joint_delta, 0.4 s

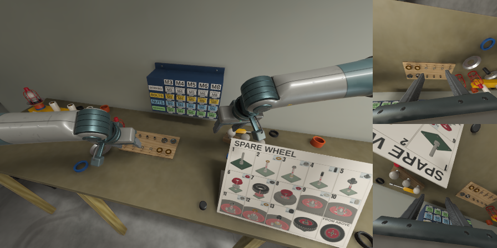R joints 112 46 -108 134 -111 76 -92, 567 -195 221, 50 3 -87, -5 100 0, 68. L joints 91 48 -95 134 57 -83 86, 572 196 154, 51 -3 -86, 5 100 0, 68. Torso joints 734. Base. Head -5 40. Camera 140 -6 619, 76 -6 -65, -8 -100 0

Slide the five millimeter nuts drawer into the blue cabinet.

L498511500505500503498500
